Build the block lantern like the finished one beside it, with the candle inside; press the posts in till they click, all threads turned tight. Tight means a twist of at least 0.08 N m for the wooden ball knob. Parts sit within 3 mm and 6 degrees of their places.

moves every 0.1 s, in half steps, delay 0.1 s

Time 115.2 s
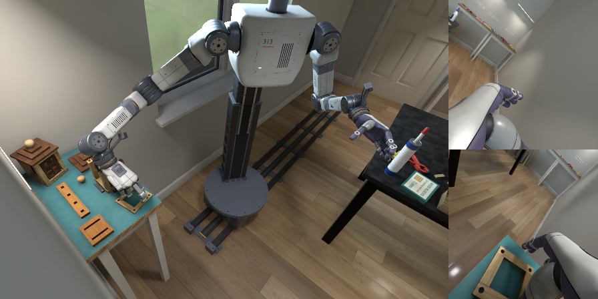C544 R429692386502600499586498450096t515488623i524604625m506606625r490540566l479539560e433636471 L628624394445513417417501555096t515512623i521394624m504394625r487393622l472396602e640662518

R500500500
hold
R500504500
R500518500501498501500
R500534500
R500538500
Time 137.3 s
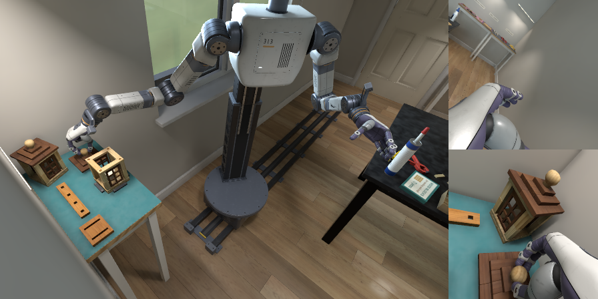C544 R368688431500600499401500486021t514527624i524563625m506563624r491540558l479540553e451653493 L628624394445513417417501555096t515512623i521394624m504394625r487393622l472396602e640662518

R499504499501620501500t503510498r499501499l500501499e495492378
R499504499501620501500
R499502499500618500500
R499502499500618500500r500501499l500501499
R499502499501608499500
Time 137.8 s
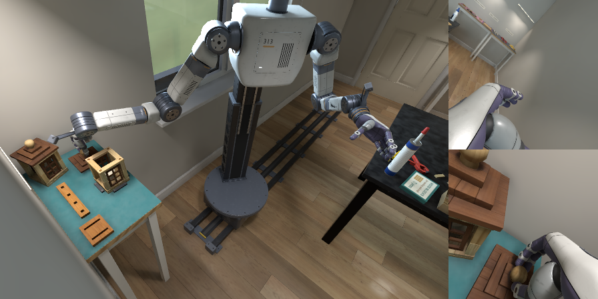C544 R368688431499600499436500577021t514527624i524563625m506563624r490541557l478541552e451651463 L628624394445513417417501555096t515512623i521394624m504394625r487393622l472396602e640661518

R500502500503568500500
hold
R501502501501506499500
hold
hold
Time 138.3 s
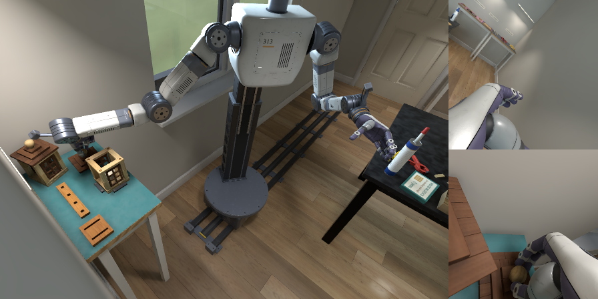C544 R368688431499600500481500598021t515527624i524564625m506562624r490542556l478542551e445640449 L628624394445513417417501555096t515512623i521394624m504394625r487393622l472396602e640661518

Rt503510498i499495499r500501500
R499502499t501505499i500497499m500499499
R499500499t500499500i500500499m500501500r500499500
Rt500497500i500502500m500502500r500499500
R497498500499494499500t500496500i500503500m500503500
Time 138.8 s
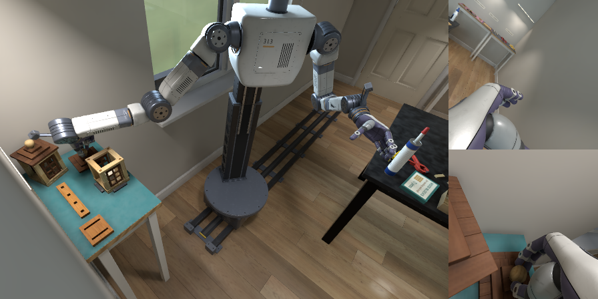C544 R368688431499600501482499598022t515527624i524564625m506563624r490542556l478542551e445640449 L628624394445513417417501556096t515512623i521394624m504394625r487393622l472396602e640661518

R497498500497456500500
R499500499499414501500t499500500e536566578
R503500500500390500500t500501500
R501498501500386500500
R500500503500384500500i500501500m500501500l500500501
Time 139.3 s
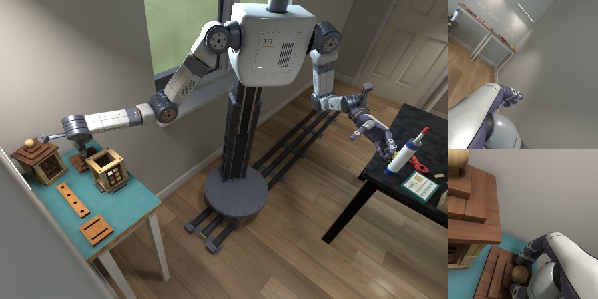C544 R368688431500600499438500579028t514524624i524567625m506566624r490542556l478542551e450650462 L628624394445513418417501556096t515512623i521394624m504394625r487393622l472396602e640661518

R500502500500384500500i500502500m500502500r500499502l500499502e511520622
R500500500500386500500r500500503l500498503
R499498501499384501500i499501500m500502501r500499503l500500503
R499500501497386500500r499501505l501499504
R499500501497384500500r500499505
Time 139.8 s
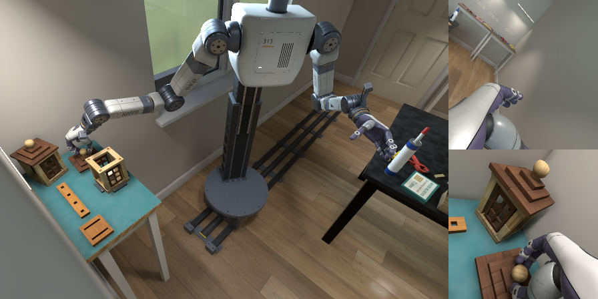C544 R368688431500600500400500490029t515524624i524569625m506568625r490541559l478541554e452654490 L628624394445513418417501556096t515512623i521394624m504394625r487393622l472396602e640661518

R497498500499386499500m500501500r500499504l500500503
R497498500499394499500r500499503l500500502
R496498498497428500500r500500502
Rr500500502
Rl500499501
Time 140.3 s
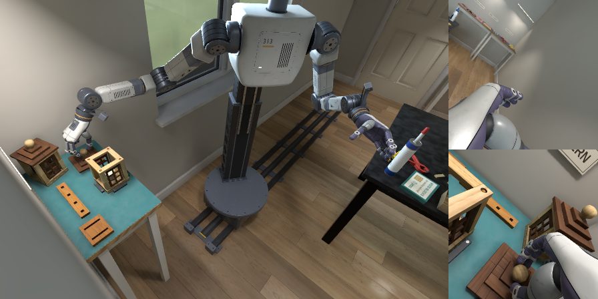C544 R368688431500600501445500416030t515524624i523569625m506570625r490540565l478540558e441641506 L628624394445513418417501556096t515512623i521394624m504394625r487393622l472396602e640661518

R500498500499500499500
hold
Rl501500501
Rt500504500i500496500m500495500
hold
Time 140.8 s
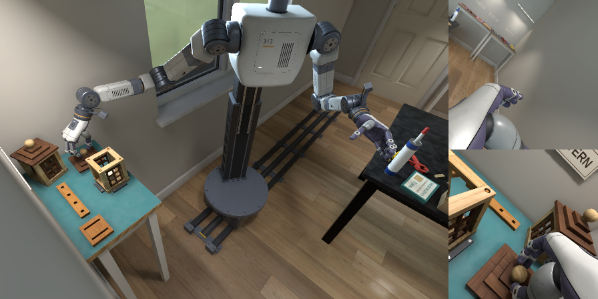C544 R368688431500600499447500415030t515524624i523569625m506570625r490540566l478539559e441641506 L628624394445513417417501556096t515512623i521394624m504394625r487393622l472396602e640661518

Ri500496500m500495500
Rt500500501i500496500m500498500
R500502500t500499500i500496500m500501500
Rt501503499i500499499m500498499
Rt501509498i500499499m500496499r500500497l500500498
Rt501507498m500497499
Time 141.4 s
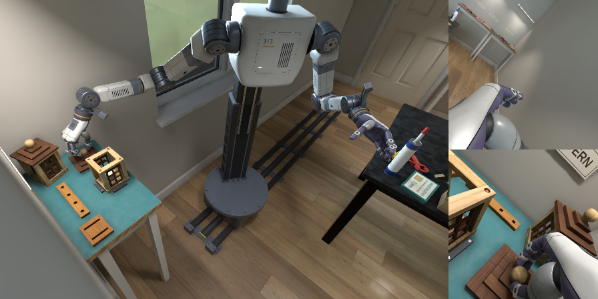C544 R368688431501600500447500415023t515526624i524565625m506565625r490540566l479539560e441641506 L628624394445513417417501556096t515512623i521394624m504394625r487393622l472396602e640661518

Rt501507499m500497499r500500497l500500497
R500504500i499497500r500500497
R501506501500518500500t501507499m500496499r500500497l501501498
R501506501501556499500t501508498i499496499r500500497l501501498
R501506501501590499500t501509498m499495499r500500497l501501498e544550471
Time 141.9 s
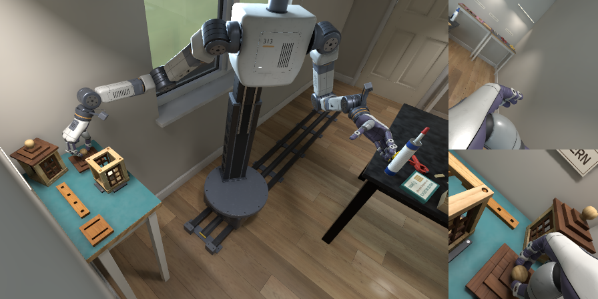C544 R368688431500600499440500420022t515528624i523565625m507565625r490540561l479540556e441642506 L628624394445513417417501556096t515512623i521394624m504394625r487393622l472396602e640661518

R500506500500608500500t501510497i500495498m499494498l500500498
R500506500500616500500r500501497l500500498
R500504500501618499500i499494499l500500498
R500504500501620499500l500501498
R500504500503620500500t500509498r499501499
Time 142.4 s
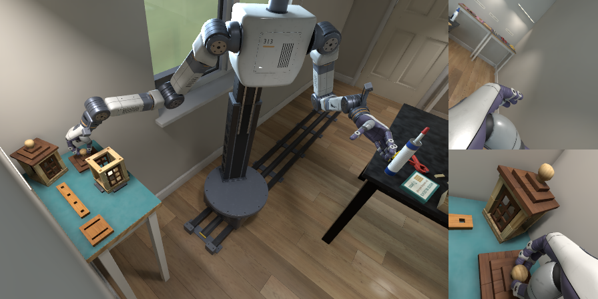C544 R368688431501600498400501500021t515529624i524565625m506564625r490541558l479541552e451653492 L628624394445513417417501555096t515512623i521394624m504394625r487393622l472396602e640661518

R500504500503618500500e493488382
R500504500503616500500
R499504501501618499500t501510498r500501499
R500504500501618499500
R500504500501604499500
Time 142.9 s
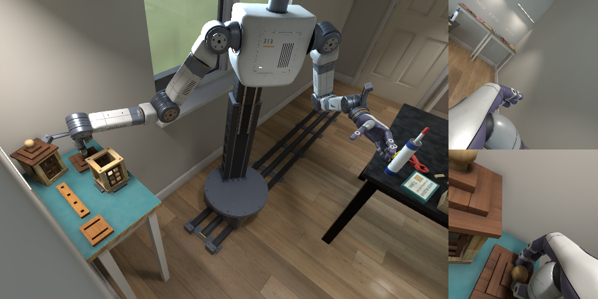C544 R368688431500600498447502584021t514528624i524564625m506564625r490542556l478541552e450650462 L628624394445513417417501555096t515512623i521394624m504394625r487393622l472396602e640661518

R501502501501564499500
R501502501
hold
hold
hold
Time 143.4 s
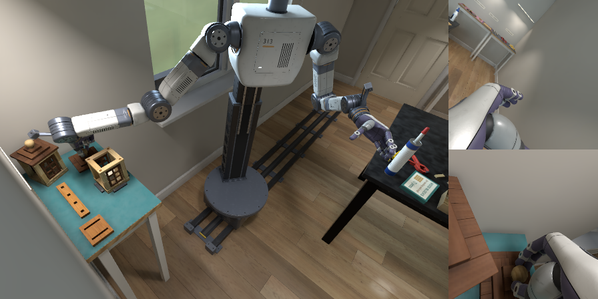C544 R368688431500600499482501598021t514528624i524564625m506564625r490542556l478541551e445640450 L628624394445513417417501556096t515512623i521394624m504394625r487393622l472396602e640661518

R500502500503500500500t501510498i499496499m500496499r500501499
Rt500504499i500498499m500498499
R500500500t500499500i500501500m500501500r500499500
R499498501500494500500t500497500i500502500m500503500r500499500
R499498501500458500500t500496500i500504500m500504500
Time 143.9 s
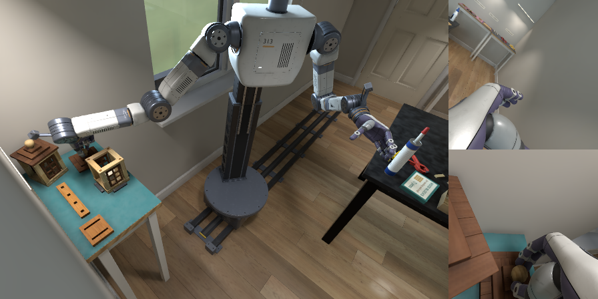C544 R368688431500600500481500598023t514527624i524565625m506565625r490542556l478541551e444640449 L628624394445513417417501556096t515512623i521394624m504394625r487393622l472396602e640661518

R499500501500416500500e535564577
R501500501500392500500t500499500i500503500m500502500r500500502l500499501
R500498500500386500500m500502500r500499504l500499504
R500500500500386500500r500501505l500499503e523538617
R500500500500386500500t501500500r500499506l501499506
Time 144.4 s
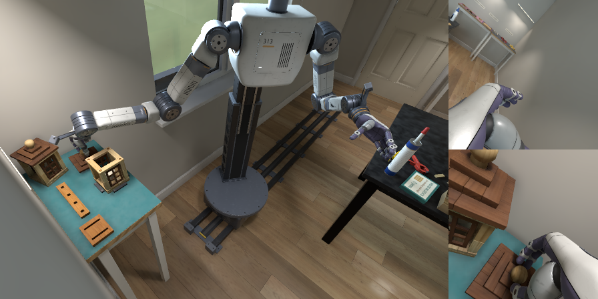C544 R368688431500600500418500558030t514524624i524569625m506569625r490541559l478540554e451652467 L628624394445513418417501556096t515512623i521394624m504394625r487393622l472396602e640661518

R500500500499386501500
R500500500497388500500m501500500r500498503
R499500501499386499500r500500502l500500502e475470606
R497498500499386499500r500500502
R497498500497388500500
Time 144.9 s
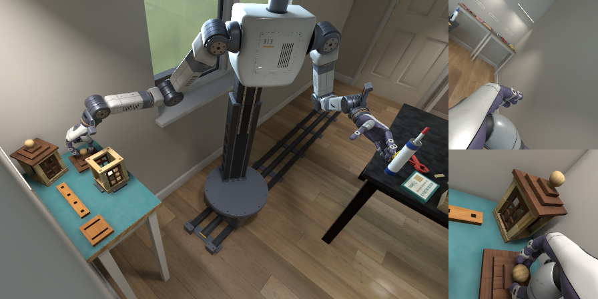C544 R369688431501600501407501464030t515524624i524569625m507570625r490540565l479539559e450652495 L628624394445513418417501556096t515512623i521394624m504394625r487393622l472396602e640661518

R497498500497396500500
R497498500497430500500
R496498498497470500500
hold
hold
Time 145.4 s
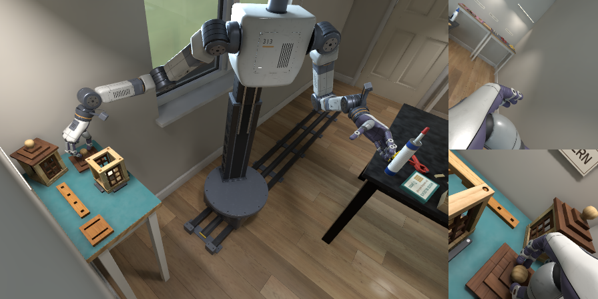C544 R368688431500600500444500417030t515524624i524569625m507570625r490540566l479539560e441642506 L628624394445513418417501556096t515512623i521394624m504394625r487393622l472396602e640662518

hold
Rt500504500i500496500m500495500
hold
Rt500504500i500495500m500495500
Rt500499500i500495500m500495500
Ri500495500m499500500
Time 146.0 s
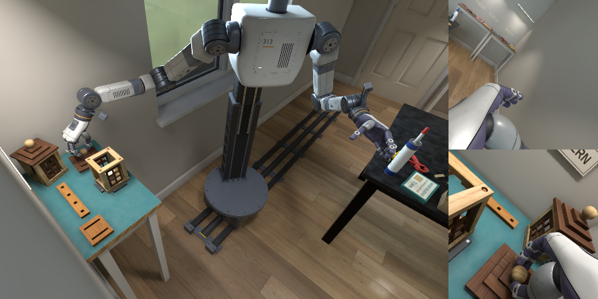C544 R368688431500600500444500417024t515527624i524566625m507565625r490540566l479539560e441642506 L628624394445513417417501556096t515512623i521394624m504394625r487393622l472396602e640662518

Rt500503499i500499499m500499499
Rt501509498i499500499m500498499r500500498l500500498
Rt501510498i499499499m500497499r500500497
R501502501t500507499l501500497
R501504501t500507499i500497499r500500497
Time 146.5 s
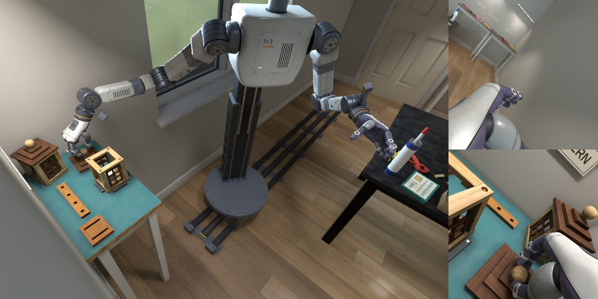C544 R368688431500600500444500417022t515528624i524565625m507564625r490540564l478539558e441642506 L628624394445513417417501556096t515512623i521394624m504394625r487393622l472396602e640662518

R500506500500520500500i500496499m500496499r500500497l501501498
R500506500500558500500l500500498
R500506500500592500500t501509498i499495499m500495498r500500497l500500498
R500506500500610500500t501510498l500500498
R500506500500614500500r500501497l500501498
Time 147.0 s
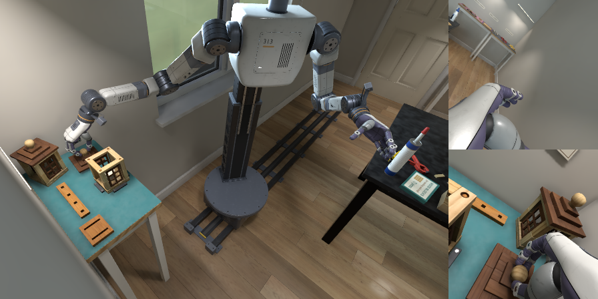C544 R368688431500600500420500440021t515528624i524565625m506564625r490540560l479540555e445646504 L628624394445513417417501555096t515512623i521394624m504394625r487393622l472396602e640662518

R500506500500616500500l500501498
R500506500500616500500l500501498
R500506500501616501500t502510498r499501499l500501498
R500504500503616500500
R500504500503616500500
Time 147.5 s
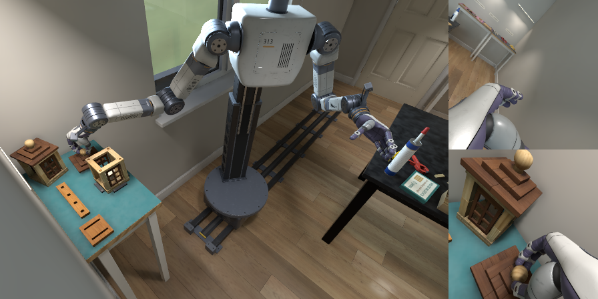C544 R368688431500600498406500533021t514528624i524564625m506564625r490541557l478541552e453655479 L628624394445513417417501555096t515512623i521394624m504394625r487393622l472396602e640662518

R499504499501616499500r500501499
R499504499501616499500
R500504500503598500500
R500504500503558500500
hold
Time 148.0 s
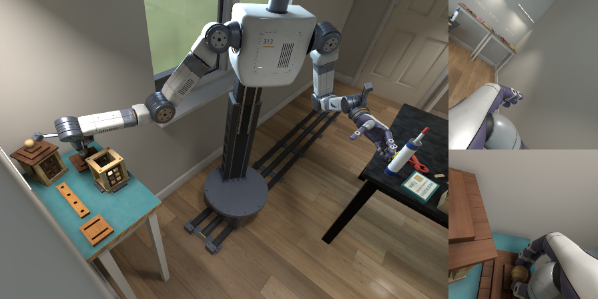C544 R368688431499600499472500596021t514528624i524564625m506564625r490542556l478542551e446643451 L628624394445513417417501555096t515512623i521394624m504394625r487393622l472396602e640662518

R501504501500504500500
hold
hold
R499502501t502508498i499496499r500501500
R499500501t501503499i500498499m500498499
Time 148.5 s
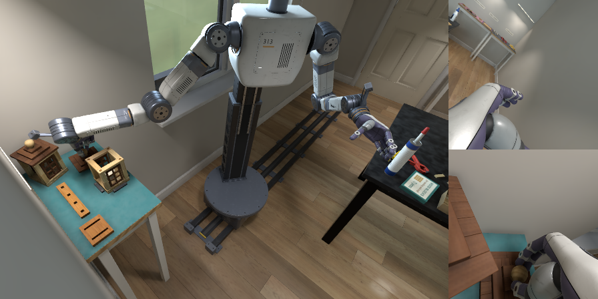C544 R368688431499600500482500598021t515528624i524564625m506564625r490543556l478542551e445640449 L628624394445513417417501556096t515512623i521394624m504394625r487393622l472396602e640662518

R500498500t500499500i500501500m500501500r500499500
R500498500500494500500t500497500i500503500m500503500r500499500
R499498499500458500500t500497500i500504500m500504500e517534539
R500498500500418500500t500497500
R501500501500394500500
R501500501500388500500i500501500m500501500r500500503l500499504
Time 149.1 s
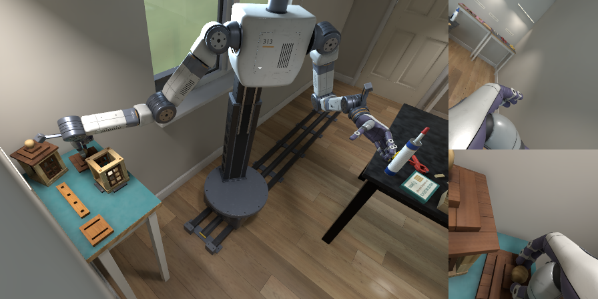C544 R368688431500600500448500585029t515524624i524568625m506568625r490542556l478542551e448646456 L628624393445513418417501556096t515512623i521394624m504394625r487393622l472396602e640662518

R500500500500388500500m500501500r500499504l500499503
R500500500500388500500r500499507l501498506e511520617
R499500501500390500500i500501500m500501500l500499503
R499500501497390500500r500499504l500500503
R499500501497390500500r500500502l500500502
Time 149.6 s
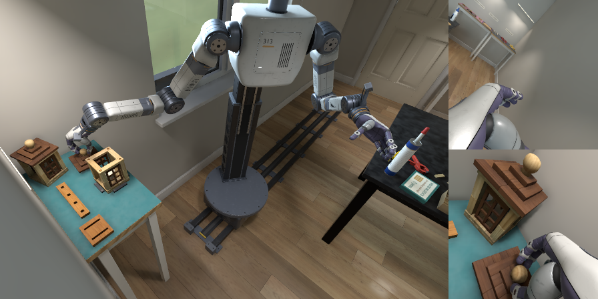C544 R368688431500600501400500505031t514524624i524569625m506569625r490541563l478540557e452655484 L628624394445513418417501556096t515512623i521394624m504394625r487393622l472396602e640661518

R499498501497388500500r500500502l501499502
R497498500497390500500l501499502
R497498500497396500500
R497498500497432500500
hold
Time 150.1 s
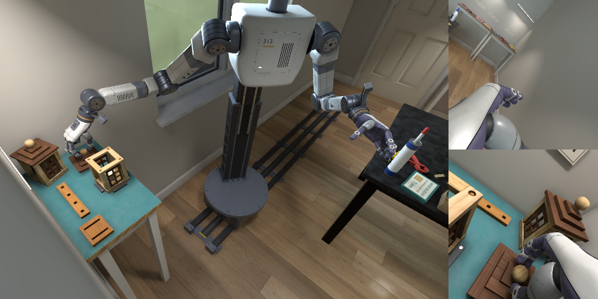C544 R369688431500600500435500424031t514524624i524570625m506570625r490540566l479539559e444645505 L628624394445513418417501556096t515512623i521394624m504394625r487393622l472396602e640661518

R499500499
hold
R499500499500500500500
hold
Rt501505500i500496500m500496500
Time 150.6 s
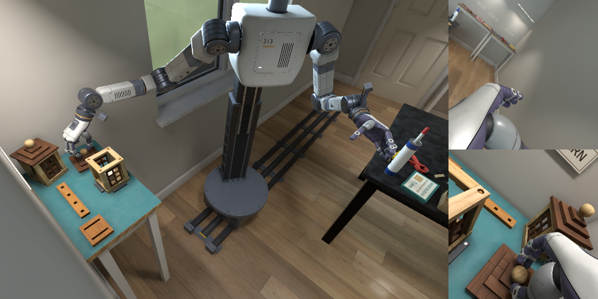C544 R368688431500600500440500420031t514524624i524570625m506570625r490540566l479539559e442643506 L628624394445513417417501556096t515512623i521394624m504394625r487393622l472396602e640661518

R500500500
Ri500496500m500496500
Rt500499500i500496500m500496500
Ri500496500m500495500
Ri500496500m500501500
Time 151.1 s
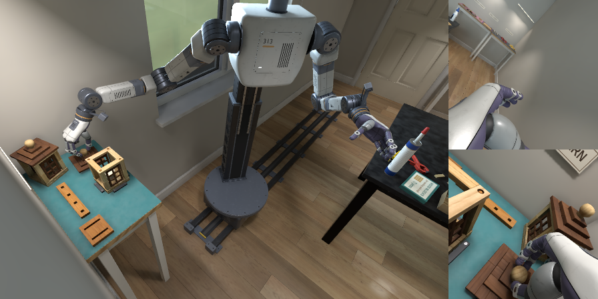C544 R368688431500600500440500420023t515526624i524565625m506565625r490540566l479539559e442643506 L628624394445513417417501556096t515512623i521394624m504394625r487393622l472396602e640661518

Ri500496500m500502500
Rt500503500i499500500m500498500
Rt501508499i499498499m500495499r500500499l500500499
Rt501506499i499499499r500500497l500500497
R500502500t500506499i500498499
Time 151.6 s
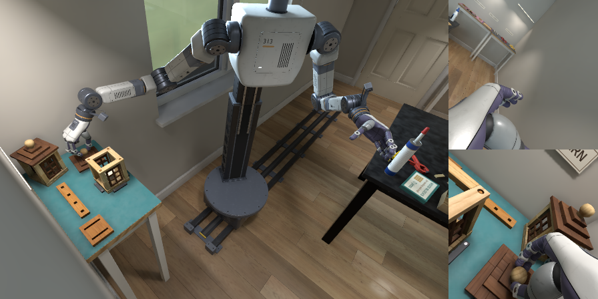C544 R368688431500600500440500420022t515526625i524563625m507564625r490540565l479539559e442643506 L628624394445513417417501556096t515512623i521394624m504394625r487393622l472396602e640661518

R500506500t500506498i499497499r500500497l501500497
R500506500500522500500t500508498m499496498r500500497l501501498
R501506501501560499500i499497499l501501498
R500506500501594499500t501510498i499496499m500495498r500500497l500501498
R500506500500608500500t501510498i500495499l500500498
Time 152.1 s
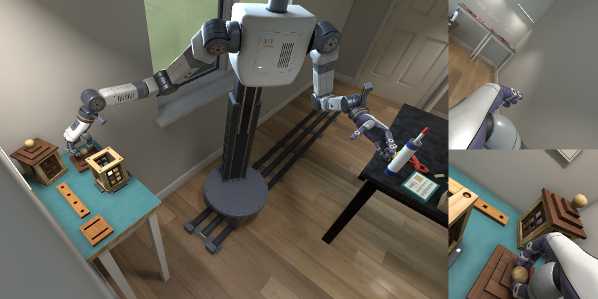C544 R368688431501600500422500438021t514527624i523563625m506563625r490540561l479540555e444645504 L628624394445513417417501555096t515512623i521394624m504394625r487393622l472396602e640661518

R500506500500614500500r500501497l500500498
R500506500501614499500l500501498
R500506500501614499500t502510498i499495499
R500504500501614499500r499501498l500501499
R501504499501614499500
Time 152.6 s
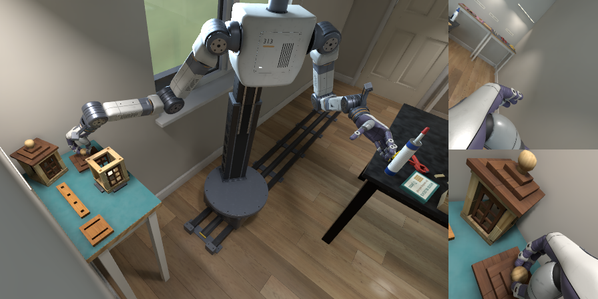C544 R368688431501600498404501528020t514527624i524562625m507563625r490541557l479541552e452654483 L628624394445513417417501555096t515512623i521394624m504394625r487393622l472396602e640661518

R501504499501612499500
R500504497501612499500e468448391
R500504497501612499500r500502499l500501499
R501504499503594500500
R501504499503554500500
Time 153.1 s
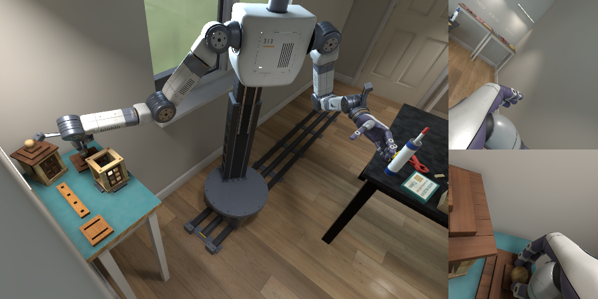C544 R368688431500600498468502595020t514527624i524563625m507563625r490543556l478542551e447645456 L628624394445513417417501555096t515512623i521394624m504394625r487393622l472396602e640661518

R500504500501518499500
hold
hold
R501502499t502508498i499496499m499496499
Rt501503500i500499500m500498500
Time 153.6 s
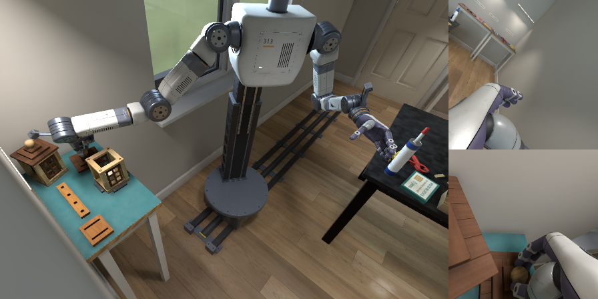C544 R368688431500600499482501598020t515527624i524563625m507563625r490543556l478542550e444640450 L628624394445513417417501555096t515512623i521394624m504394625r487393622l472396602e640661518

R500500497t500499500i500501500m500501500
R500500497503494500500t500497500i500503500m501503500
R499500499501460501500t500496500i500504500m500504500
R500500500500420500500
R501500501500396500500t500499500
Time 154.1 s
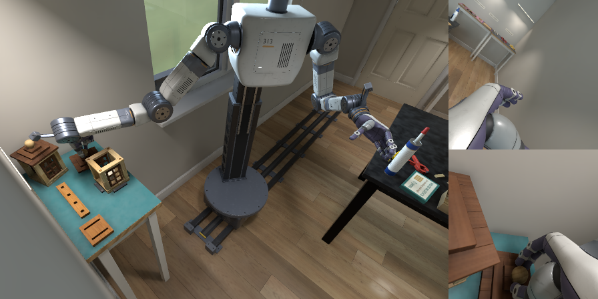C544 R368688431500600500465500594028t515524624i524566626m507567625r490543556l478542550e445642451 L628624393445513418417501556096t515512623i521394624m504394625r487393622l472396602e640661518

R501498501500392500500i500503500m500502500r500498504l500498504e530556608
R501500501500392500500l501497504
R500500500500390500500r500498507l500499504
R499500501499390499500r500499504l500500502e504508615
R499500501499390499500l500500502
